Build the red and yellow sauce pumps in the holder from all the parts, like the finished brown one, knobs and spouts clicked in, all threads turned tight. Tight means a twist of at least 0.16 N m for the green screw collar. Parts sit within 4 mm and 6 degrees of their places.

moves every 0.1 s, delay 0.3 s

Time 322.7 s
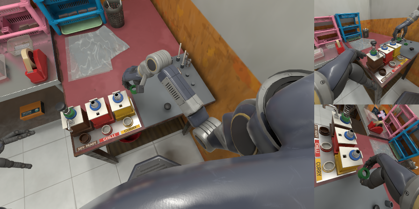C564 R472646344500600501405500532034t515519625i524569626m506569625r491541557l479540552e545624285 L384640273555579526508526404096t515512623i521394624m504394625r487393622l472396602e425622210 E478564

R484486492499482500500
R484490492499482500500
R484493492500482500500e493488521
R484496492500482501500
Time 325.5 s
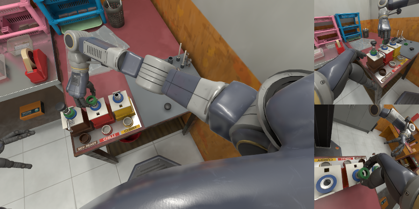C564 R429641326500600500470500405034t515519625i524569626m506569625r490542556l478542551e499584315 L384640273555579526508526404096t515512623i521394624m504394625r487393622l472396602e426622210 E478564

R503499499
hold
R502500499
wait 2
R501501498
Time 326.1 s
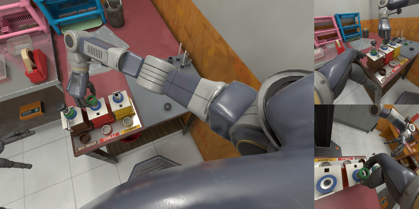C564 R429641325500600500470500405034t515519625i524569626m506569625r490542556l478542551e500585315 L384640273555579526508526404096t515512623i521394624m504394625r487393622l472396602e426622210 E478564

R501503498
R501504498
R502503499
R502504499500500499500
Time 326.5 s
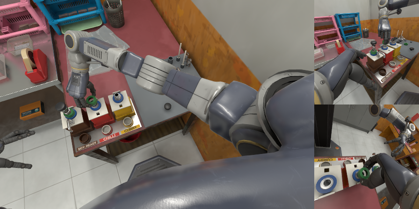C564 R429641325500600500470500405034t515519625i524569626m506569625r490542556l478542551e499585315 L384640273555579526508526404096t515512623i521394624m504394625r487393622l472396602e426622210 E478564

R502506499
R501507499
R502508499
R502506499
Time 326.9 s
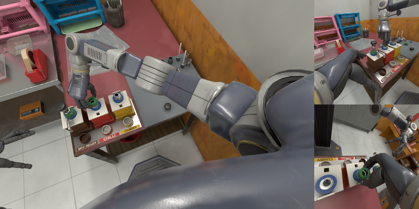C564 R429643325501600500470500405034t515519625i524569626m506569625r490542556l478542551e498584314 L384640273555579526508526404096t515512623i521394624m504394625r487393622l472396602e426622210 E478564

R502504499
hold
R501501499
hold
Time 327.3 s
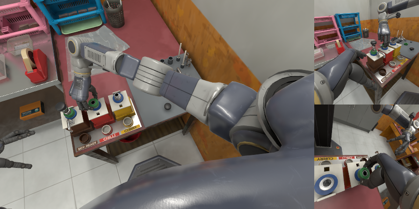C564 R429647325501600500470500405034t515519625i524569626m506569625r490542556l478542551e497584313 L384640273555579526508526404096t515512623i521394624m504394625r487393622l472396602e426622210 E478564

hold
hold
R502501500501511499500
R502501500501522499500
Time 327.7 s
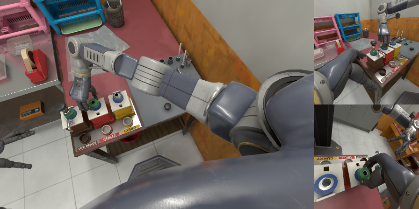C564 R428647325501600500470500405034t515519625i524569626m506569625r490542556l478542551e496583313 L384640273555579526508526404096t515512623i521394624m504394625r487393622l472396602e426622210 E478564

R503501500500525500500e534530504
R503501500500527501500
R503501499501535500500
R503501499500545500500
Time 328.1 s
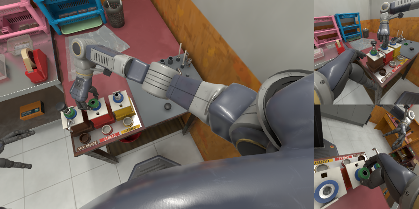C564 R429647325502600501451501413034t514519625i524569626m506569625r490542556l478542551e503590314 L384640273555579526508526404096t515512623i521394624m504394625r487393622l472396602e426622211 E478564

R503501499500551500500
R502501499501552500500t504514498m499495499r500501500
R502501498501552500500
R502501498500552500500
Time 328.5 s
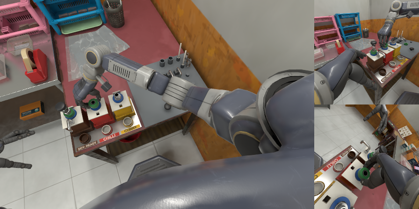C564 R429647325501600500411501455034t513520625i524569626m506569625r490542556l478542551e518604312 L384639273555579526508526404096t515512623i521394624m504394625r487393622l472396602e426622210 E478564

R501501498501552500500e497514471
R502501498501553500500
R502501498501553500500
R502501499501554499500
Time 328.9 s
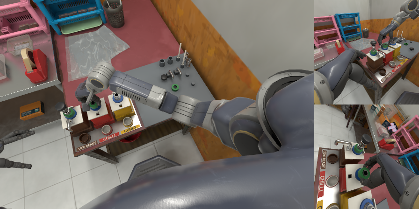C564 R429647326501600500405501532034t514520625i524569626m506569625r490543556l478542551e526615301 L384639273555579526508526404096t515512623i521394624m504394625r487393622l472396602e425622210 E478564

R501501499501555499500
R501501499501555500500
R501501499501554500500
R501501500501553499500
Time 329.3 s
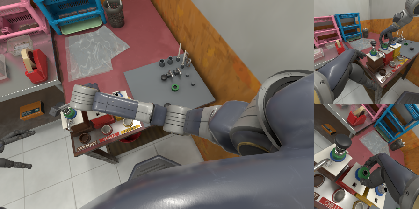C564 R429647326501600500458500591034t515520625i524569626m506569625r490543556l478542551e518616293 L384640273555579526508526404096t515512623i521394624m504394625r487393622l472396602e425622211 E478564

R501500500501549499500
R502500499501538500500
R502500499500529500500
R502500500500527500500
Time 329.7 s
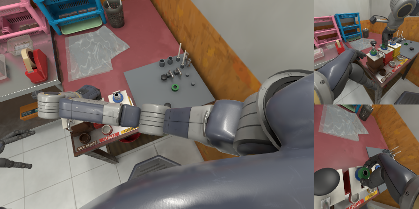C564 R429647326501600501537499593034t514520625i524569626m506569625r490543556l478542551e499606290 L384640274555579526508526404096t515512623i521394624m504394625r487393622l472396602e426622211 E478564

R502500499500524500500
R502500498500513500500
R502500499500504500500
hold
